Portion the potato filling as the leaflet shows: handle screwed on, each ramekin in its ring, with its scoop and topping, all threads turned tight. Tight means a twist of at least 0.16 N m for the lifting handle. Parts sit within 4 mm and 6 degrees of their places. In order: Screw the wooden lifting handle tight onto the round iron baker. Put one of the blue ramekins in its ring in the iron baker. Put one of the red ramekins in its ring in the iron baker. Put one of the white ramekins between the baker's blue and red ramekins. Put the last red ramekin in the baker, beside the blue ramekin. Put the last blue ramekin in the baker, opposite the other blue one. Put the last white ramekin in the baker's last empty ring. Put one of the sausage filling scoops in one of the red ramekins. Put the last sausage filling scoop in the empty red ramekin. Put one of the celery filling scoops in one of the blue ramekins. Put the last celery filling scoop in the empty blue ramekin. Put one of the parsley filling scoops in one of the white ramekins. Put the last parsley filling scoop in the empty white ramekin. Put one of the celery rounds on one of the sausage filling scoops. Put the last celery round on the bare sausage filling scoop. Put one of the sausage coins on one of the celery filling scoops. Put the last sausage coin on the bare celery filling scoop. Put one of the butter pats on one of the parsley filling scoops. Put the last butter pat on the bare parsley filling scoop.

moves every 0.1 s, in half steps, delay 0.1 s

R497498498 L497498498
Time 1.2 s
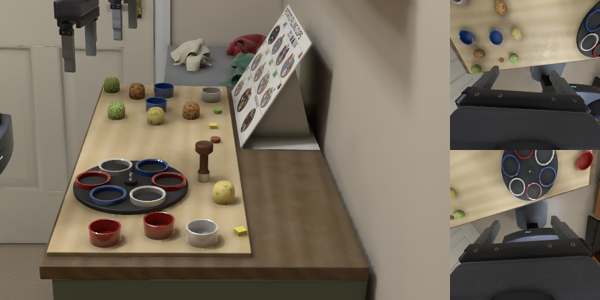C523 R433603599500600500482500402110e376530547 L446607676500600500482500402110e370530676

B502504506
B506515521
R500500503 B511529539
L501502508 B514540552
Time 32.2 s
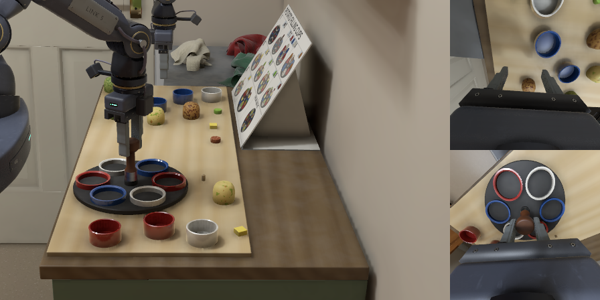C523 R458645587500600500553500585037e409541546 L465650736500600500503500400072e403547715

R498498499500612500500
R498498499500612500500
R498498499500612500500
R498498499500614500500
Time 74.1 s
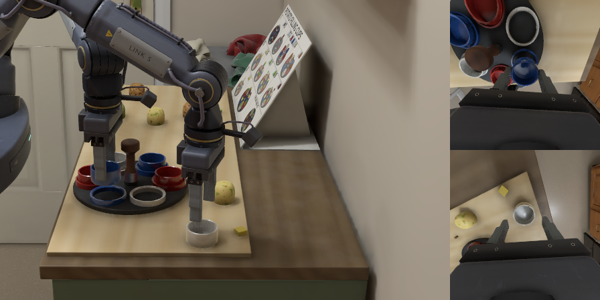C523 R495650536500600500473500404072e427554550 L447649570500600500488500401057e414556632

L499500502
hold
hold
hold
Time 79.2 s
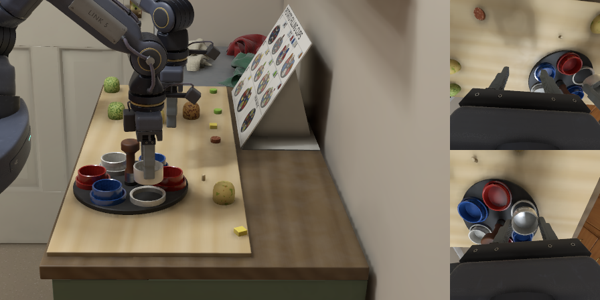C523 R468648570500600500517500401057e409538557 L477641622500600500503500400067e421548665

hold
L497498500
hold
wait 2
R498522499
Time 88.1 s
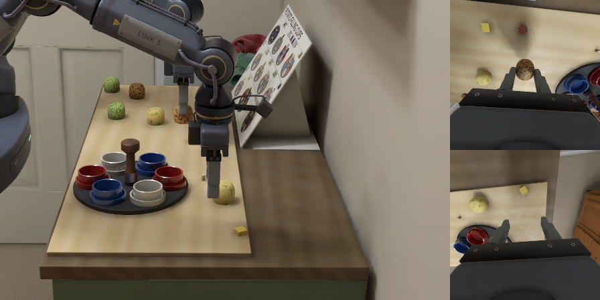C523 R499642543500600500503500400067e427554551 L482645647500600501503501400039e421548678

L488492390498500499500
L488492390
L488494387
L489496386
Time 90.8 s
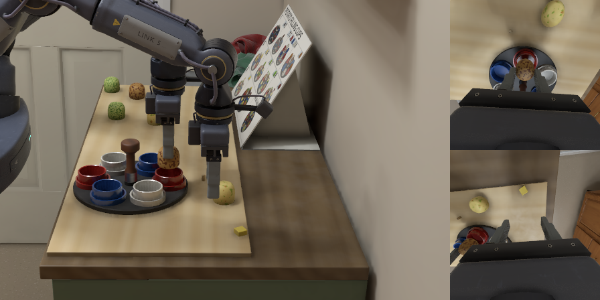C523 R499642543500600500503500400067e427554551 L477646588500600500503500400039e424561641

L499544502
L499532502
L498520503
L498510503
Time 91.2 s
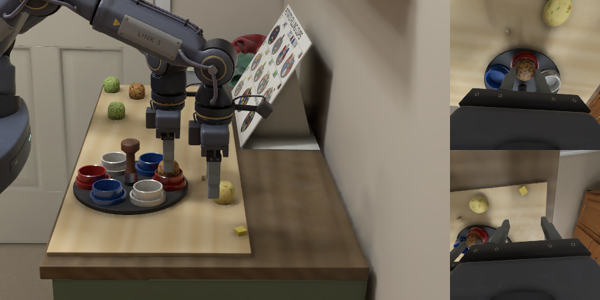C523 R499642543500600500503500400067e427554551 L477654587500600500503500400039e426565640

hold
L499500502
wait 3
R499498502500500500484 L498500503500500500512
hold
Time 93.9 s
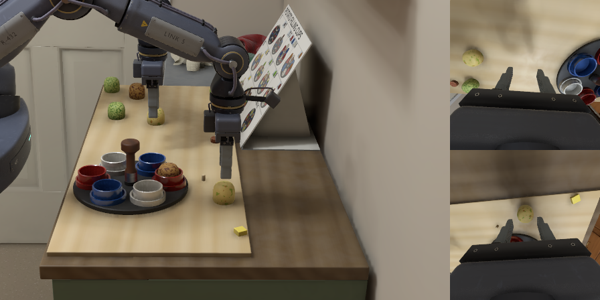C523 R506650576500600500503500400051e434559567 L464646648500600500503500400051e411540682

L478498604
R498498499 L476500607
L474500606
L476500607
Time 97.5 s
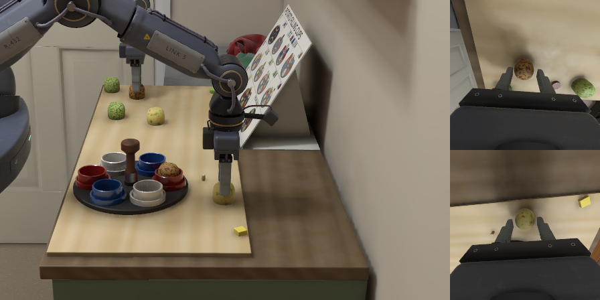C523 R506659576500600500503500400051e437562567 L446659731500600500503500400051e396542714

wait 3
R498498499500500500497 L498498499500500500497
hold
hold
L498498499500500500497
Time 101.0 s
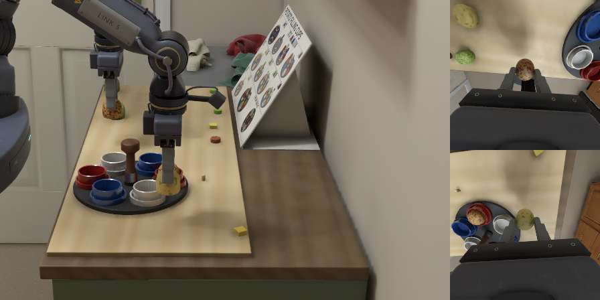C523 R479642552500600500503500400039e413541553 L441640641500600501503501400039e398533684

L492502386
R499498502 L492504386
L491504387
L491506387
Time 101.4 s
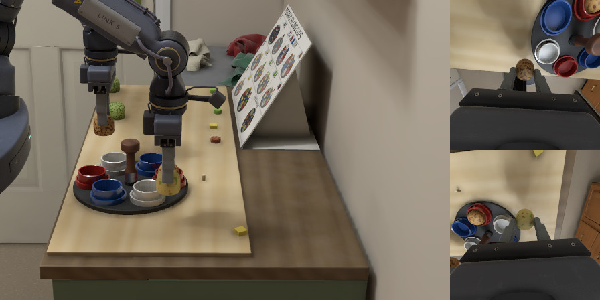C523 R479642552500600500503500400039e413541553 L440641616500600501503501400039e405536668

L492508396
L492510408
L494510432
L494508458
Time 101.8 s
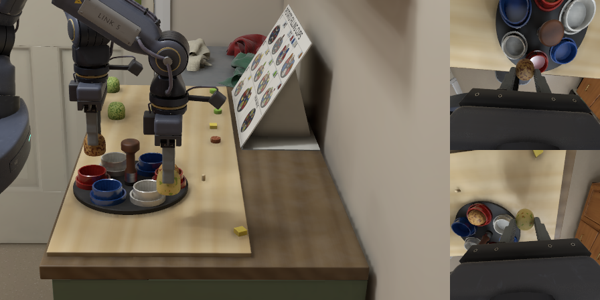C523 R479642552500600500503500400039e413541553 L438643593500600501503501400039e408541652

L495508476
L499504489
L500502497
hold
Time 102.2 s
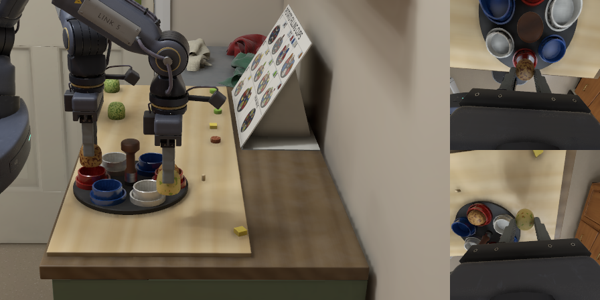C523 R479642552500600500503500400039e413541553 L438645587500600500503500400039e409544646

hold
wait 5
L498500503
R498496503
L499498504
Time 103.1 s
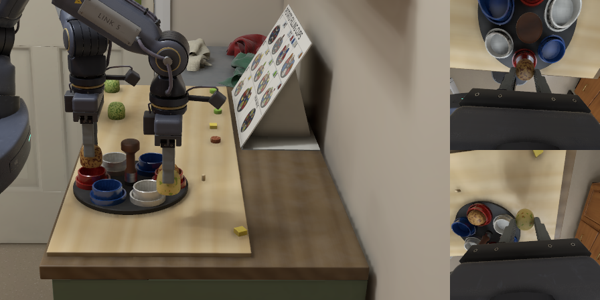C523 R479642552500600500503500400039e413541553 L438645587500600500503500400039e409544646

hold
L498498503
L496502502
L499520502
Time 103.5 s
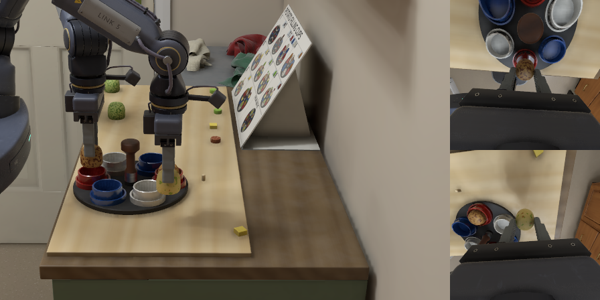C523 R479642552500600500503500400039e413541553 L438645587500600500503500400039e409544646

L500540503
L500544503
L499532502
L499518502
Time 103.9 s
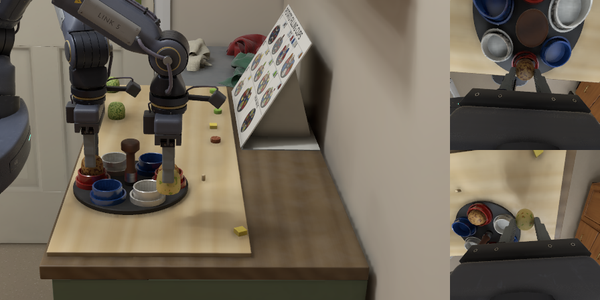C523 R479642552500600500503500400039e413541553 L438652587500600500503500400039e411546644

L499510502
hold
hold
hold
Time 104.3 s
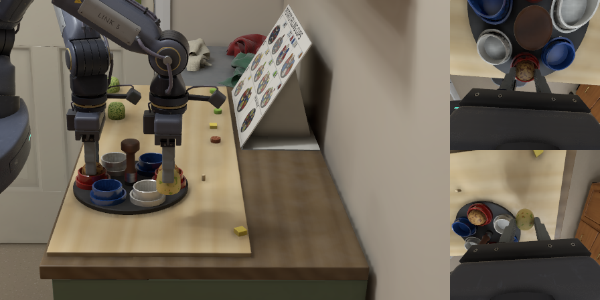C523 R479642552500600500503500400039e413541553 L438655587500600500503500400039e412548643

hold
hold
L497500500500500500512
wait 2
L498500503
L498488503
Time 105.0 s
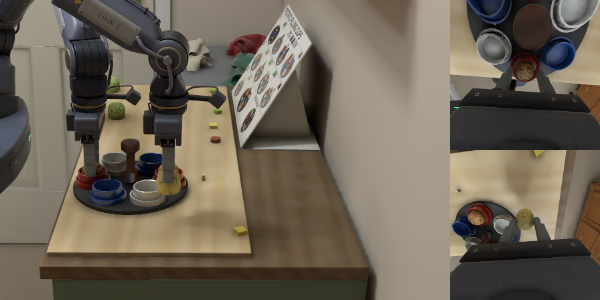C523 R479642552500600500503500400039e413541553 L438655587500600500503500400051e412548643

L499466502
L503456520e496482532
L513462553
R487498510 L521476584
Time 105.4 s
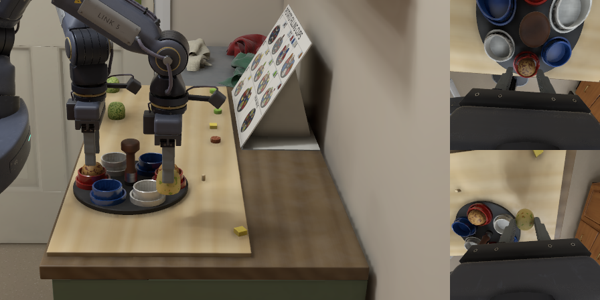C523 R479642552500600500503500400039e413541553 L439649590500600500503500400051e411545646

R467496520 L524484597
R444494530 L525488602
R427494543 L524492604
R417496550 L525494605
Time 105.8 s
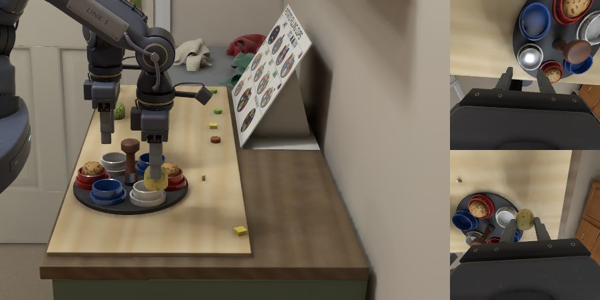C523 R471641557500600500503500400039e408538553 L444646610500600500503500400051e410540661

R417498550 L525496602
R423502544 L525498602
R432506539 L525500605
R448510528 L527500603
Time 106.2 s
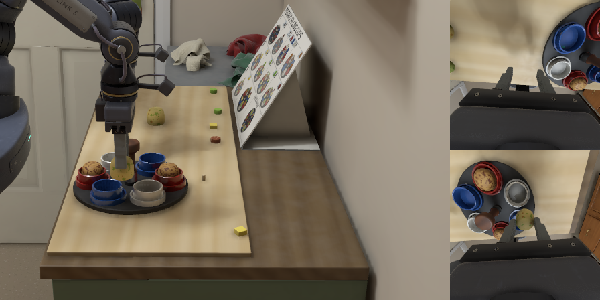C523 R454642567500600500503500400039e397532553 L450645632500600500503500400051e408538675

R468512518 L525500602
R483510509 L526500601
R492508504 L525502602
R496504502 L525504602
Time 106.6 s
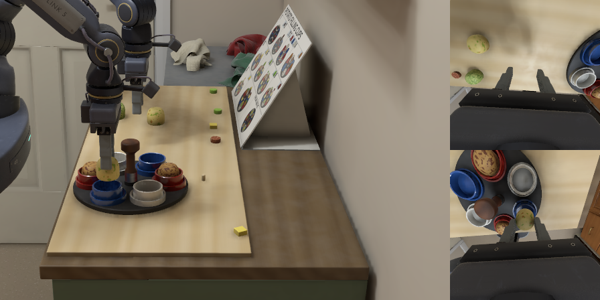C523 R448644570500600500503500400039e394531554 L456646654500600500503500400051e405537687

L525506602
L524508597
L521510581
L515510562
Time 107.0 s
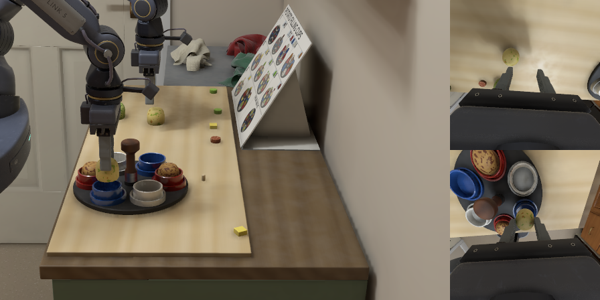C523 R448645570500600500503500400039e395531554 L461647675500600500503500400051e404539695

L508510542
L505508524
L501506508
L500504503
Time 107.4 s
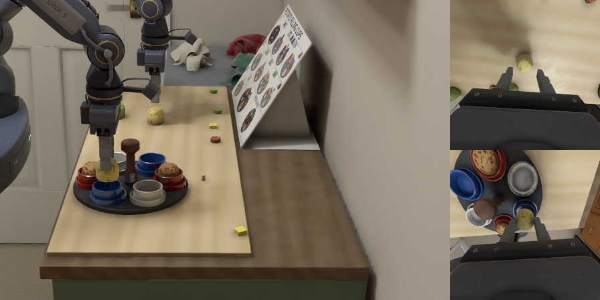C523 R448645570500600500503500400039e394531554 L463650683500600500503500400051e405540699

hold
hold
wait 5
R498500499 L497498498
hold
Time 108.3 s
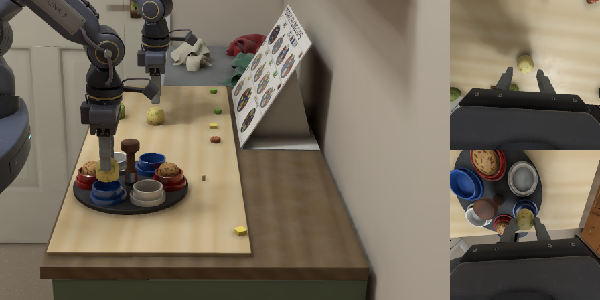C523 R448645570500600500503500400039e394531554 L464650683500600500503500400051e406541699

hold
hold
R498522499 L496520499
R500542497 L494538498
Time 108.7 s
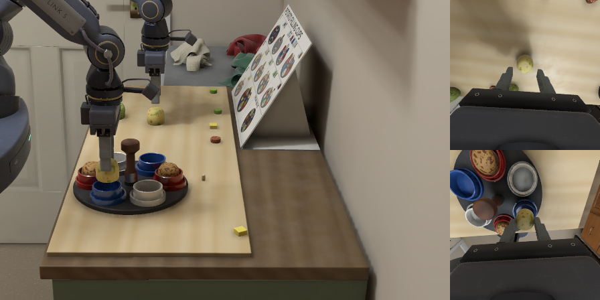C523 R448645570500600500503500400039e395531554 L463650682500600500503500400051e406541699

R500544497 L497540498e525518504
R498530499 L498528499
R496518499 L497518500
R496512499 L497510500
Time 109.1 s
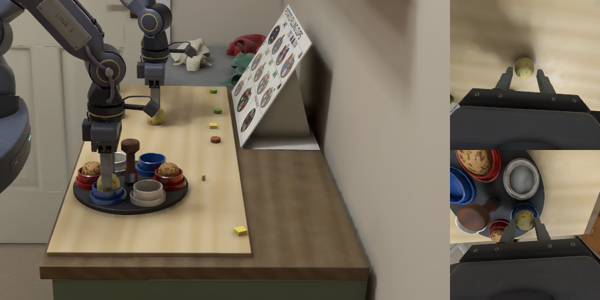C523 R448654570500600500503500400039e401534556 L463658682500600500503500400051e410544699

hold
L498502499
hold
hold
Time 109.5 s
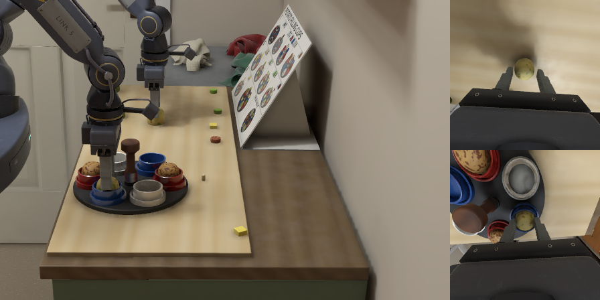C523 R448655570500600500503500400039e402534556 L463659682500600500503500400051e411544699

hold
R499500502500500500512 L497498500500500500497
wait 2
R498500499
L500498500500500500497
hold
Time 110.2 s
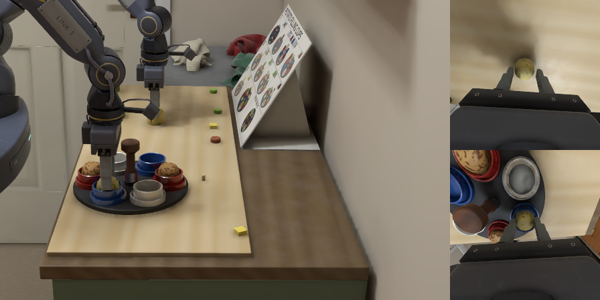C523 R448655570500600500503500400039e402534556 L463659682500600500503500400046e411544699

L498498499500500500497
hold
L497498500500500500497
hold
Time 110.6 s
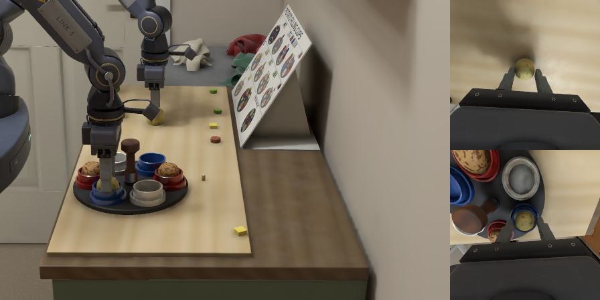C523 R448655570500600500503500400051e402534556 L463659682500600500503500400041e411544699

L497498500500500500497
hold
R497490500 L499490494
R497474500 L500474487
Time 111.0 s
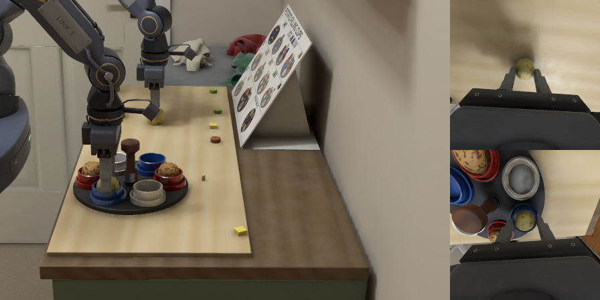C523 R448655570500600500503500400051e402534556 L463659682499600500503500400039e411544699

R495460494 L498464466
R487452477 L500464437501500498497
R479456459 L503468414
R469468441 L503474404500500500500
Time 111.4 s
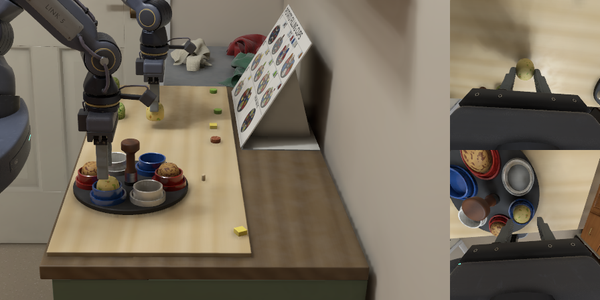C523 R447646567500600500503500400051e395532553 L463652673500600500503500400039e409542696

R466480436 L503476397
R469488441 L503478397
R477492455 L503480397
R483494469 L502482396
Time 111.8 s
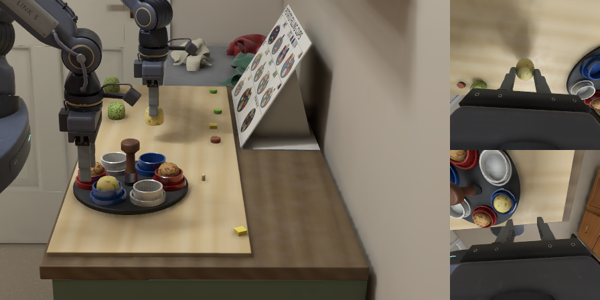C523 R441643554500600500503500400051e385530548 L464648651500600500503500400038e412541686

R489496484 L503484397
L505486395
L503488394
L503490397
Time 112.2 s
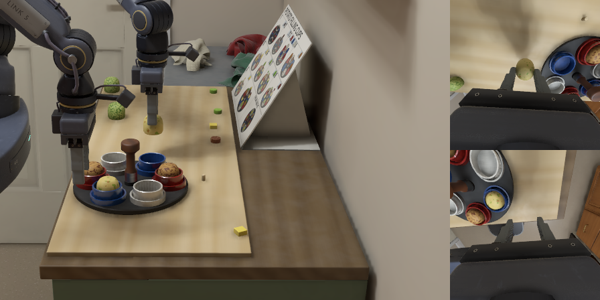C523 R439642551500600500503500400051e382530547 L466645629500600501503501400038e416543673

L501492403
L500498417
L502502438
L502504458
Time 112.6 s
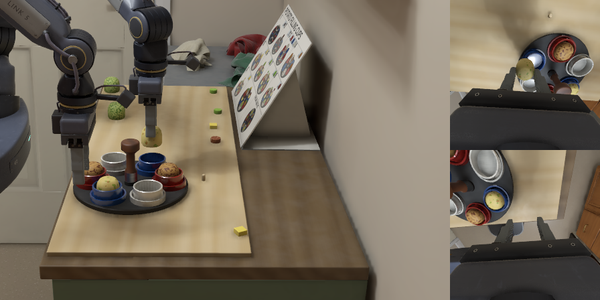C523 R439642551500600500503500400051e382530547 L466644609500600501503501400038e419547660

L500504477
L497504490
L498502499
L499502502
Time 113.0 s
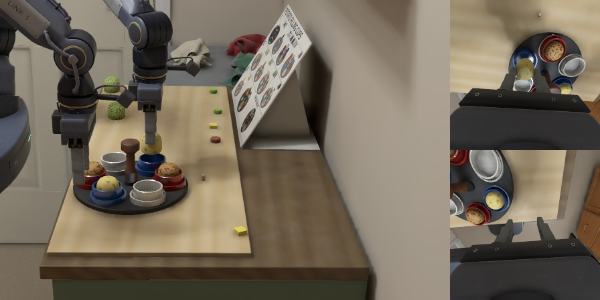C523 R439642551500600500503500400051e382530547 L467645604500600500503500400038e420550656

L499500502
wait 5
R498498503 L499498504
hold
hold
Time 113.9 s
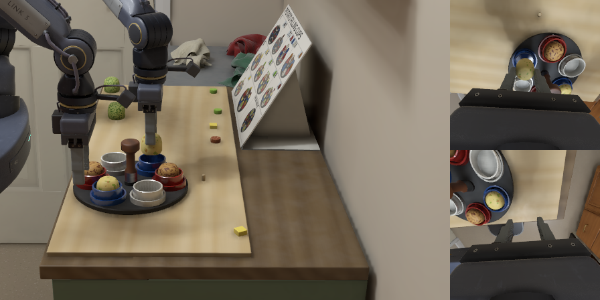C523 R439642551500600500503500400051e382530547 L467645604500600500503500400038e420550655

hold
L496522502e512510501
L496542502
L498544503
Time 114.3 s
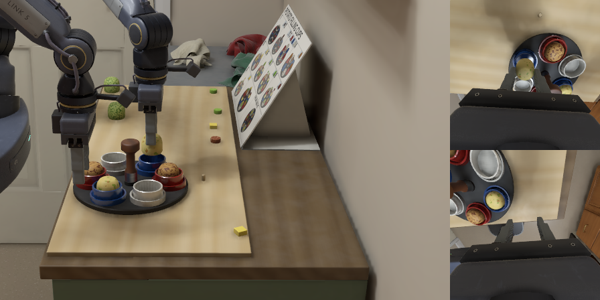C523 R439642551500600500503500400051e382530547 L467647604500600500503500400038e421550656

L499532502
L499520502
L499510502
hold
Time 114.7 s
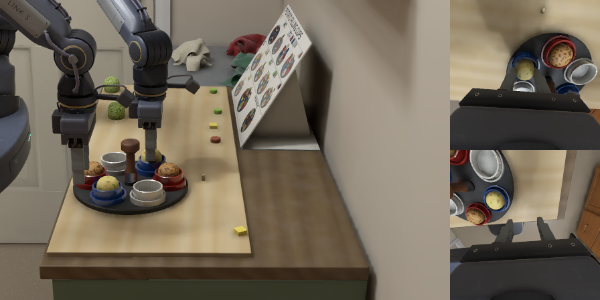C523 R439642551500600500503500400051e382530547 L467655604500600500503500400038e424553654

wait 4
L499500502500500500513
hold
hold
hold
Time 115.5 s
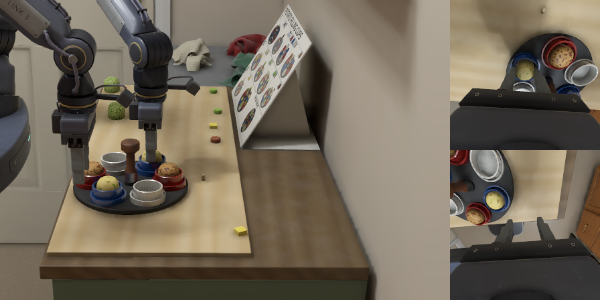C523 R439642551500600500503500400051e382530547 L467655604500600500503500400039e424554654

hold
hold
L496486502
L496466505
